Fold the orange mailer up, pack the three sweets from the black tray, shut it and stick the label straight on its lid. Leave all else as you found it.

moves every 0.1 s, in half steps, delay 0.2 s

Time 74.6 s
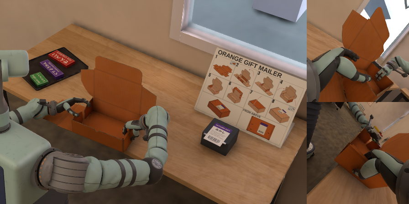C541 R496822560489599506413488548003t512533602i518548604m503550604e514777478 L444810587584503447447512416061t517496605i518423605m505422605e343809541

R501498496515500527500
R501496498515500527500t506529482i498477487m500489494
R502494499514500523500
R503496497t507533480i498479489m500491495
Ri499481490m500493495
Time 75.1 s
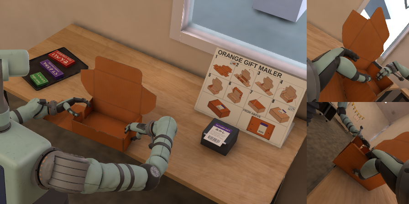C541 R496822560467592519419462545004t512531602i518547603m504549604e511782475 L444810587584503447447512416061t517496605i518423605m505423605e342809541

hold
hold
R499500498498498499500t506529485i500484493m501495497
R496506499493498489500t505524489i500488495m501496498e507488506
R496512499494498492500t505520492i501489496m500497498
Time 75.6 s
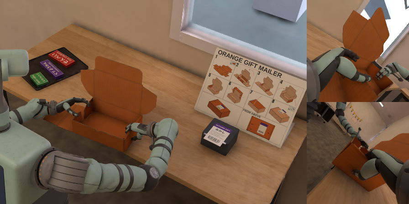C541 R496822561465591521420459544005t511530602i517547603m503548603e511782475 L444810587584503447447512416061t517497605i518423605m505423605e342809541

R496518499499500498500t505516494i502490496
R496526499500500500500t504513496i501491497m500497498
R496532499t503513496i500492498m500498500
R496530499t503511497i499493498
R497524497m500499500
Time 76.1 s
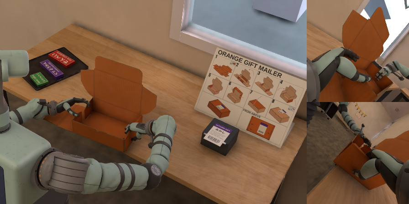C541 R497823560472595517417468546005t511532602i518548604m503550603e512780476 L444810587584503447447512416061t517496605i518423605m505423605e342809541

hold
Rt503511497i500494498
hold
hold
R502498501500500500500 L502498501
Ri500495498
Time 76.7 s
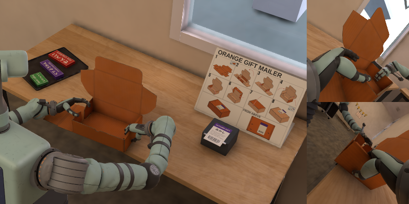C541 R496824560473595516417469546006t511530603i517548604m503550604e512781476 L444810587584503447447512416060t517496605i518423605m505423605e343809541

Ri500494498
L499500498
hold
hold
hold
